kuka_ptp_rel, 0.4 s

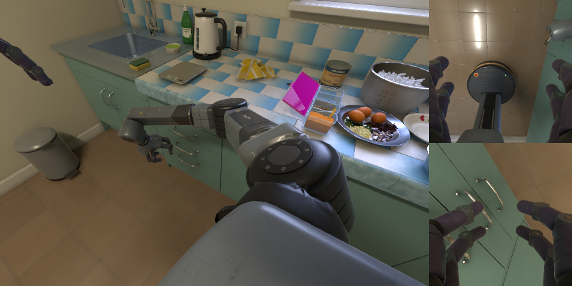R joints 57 48 -71 62 -132 82 141, 671 -472 12, 0 -44 -90, 54 76 -37, 50, tips 22 -34 176, 22 34 176, -22 34 176, -22 -35 176. L joints 131 4 -116 55 -45 98 -45, 609 -98 568, 0 0 -100, 0 -100 0, 151, tips 22 88 176, 22 -88 176, -22 -88 176, -22 88 176. Torso joints 440. Camera 94 -68 747, 38 -59 -71, -84 -54 0

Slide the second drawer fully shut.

R: PTP_REL {A1 0.25, A2 -0.19, A3 -0.01, A4 0.98, A5 -0.11, A6 0.98, A7 0.79}
R: GRIP(49.8)
